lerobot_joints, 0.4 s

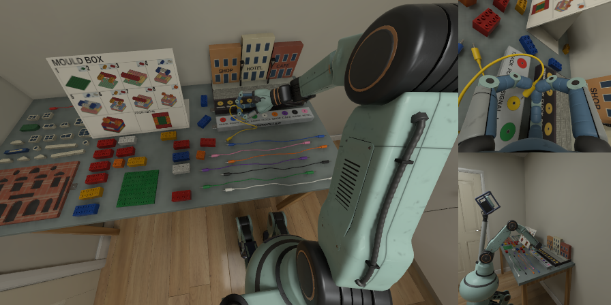R joints 12 24 103 75 65 -59, 527 109 86, 27 82 -50, 96 -17 23, 5, tips 0 -13 131, 6 7 130, -7 8 130. Torso joints 139. Base. Camera 52 201 552, 49 -6 -87, -12 -99 0
{"j1.pos": 11.5, "j2.pos": 24.1, "j3.pos": 103.3, "j4.pos": 75.3, "j5.pos": 65.2, "j6.pos": -59.3, "grip.pos": 4, "thumb_x.pos": 0.0, "thumb_y.pos": -12.8, "thumb_z.pos": 131.3, "index_x.pos": 5.6, "index_y.pos": 6.6, "index_z.pos": 129.9, "middle_x.pos": -6.8, "middle_y.pos": 7.7, "middle_z.pos": 130.4, "t1.pos": 139.4, "forward.pos": 0.0, "left.pos": 0.0, "turn_left.pos": 0.0}

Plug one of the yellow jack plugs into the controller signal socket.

{"j1.pos": 11.5, "j2.pos": 26.9, "j3.pos": 103.3, "j4.pos": 77.3, "j5.pos": 64.1, "j6.pos": -62.4, "grip.pos": 0, "thumb_x.pos": 0.0, "thumb_y.pos": -1.8, "thumb_z.pos": 125.3, "index_x.pos": -2.4, "index_y.pos": -3.4, "index_z.pos": 119.9, "middle_x.pos": 1.2, "middle_y.pos": -3.3, "middle_z.pos": 120.4, "t1.pos": 139.4, "forward.pos": -0.1, "left.pos": 0.2, "turn_left.pos": 0.0}
